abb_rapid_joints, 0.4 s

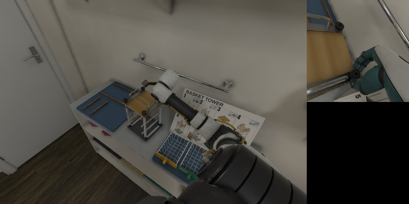R joints 8 46 104 21 -82 46, 461 -503 254, 0 -1 -100, 78 -62 1, 23, tips 14 28 124, 23 67 125, 6 65 125, -10 40 58, -22 40 53. Torso joints 459. Base. Head -43 43. Camera 53 -61 786, 53 -50 -68, -68 -73 0
MoveAbsJ [8.4,46.4,103.8,21.0,-82.1,46.5], vmax, fine, tool0;
g_MoveTo 23.5;
Set_thumb [14.4,27.7,124.4];
Set_index [23.2,67.1,125.0];
Set_middle [6.2,65.2,125.1];
Set_ring [-9.8,40.3,58.0];
Set_little [-21.9,39.9,52.6];
Set_torso [458.9];
Set_base [0.0,0.0,0.0];
Set_head [-43.0,43.0];

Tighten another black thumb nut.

MoveAbsJ [1.4,64.7,100.1,61.8,-58.7,5.5], vmax, fine, tool0;
g_MoveTo 25.2;
Set_thumb [14.7,25.8,124.3];
Set_index [23.2,66.1,125.0];
Set_middle [6.2,67.0,125.3];
Set_ring [-9.8,40.3,61.1];
Set_little [-20.9,39.9,54.6];
Set_head [-42.9,42.8];
